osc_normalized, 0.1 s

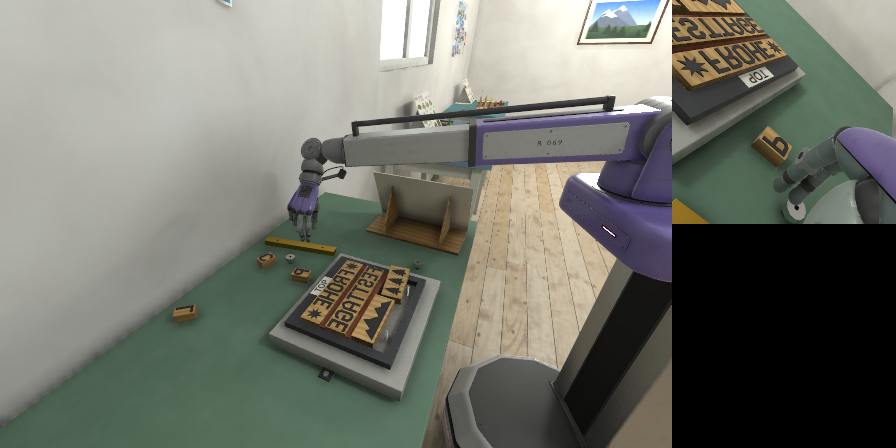R 798 -66 77, 0 -1 -100, 17 99 -1, 52, tips 15 14 122, 24 81 123, 6 82 123, -9 31 78, -18 33 70. Base. Camera 620 717 536, 11 -87 -48, -99 -12 -1

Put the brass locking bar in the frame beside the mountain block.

[0.004, -0.004, -0.004, 0.000, 0.000, 0.000, -0.13, 0.000, 0.000, 0.000, 0.000, 0.000, 0.000, 0.000, 0.000, 0.000, 0.000, 0.000, 0.000, 0.000, 0.000, 0.000, 0.063, -0.043, 0.001]
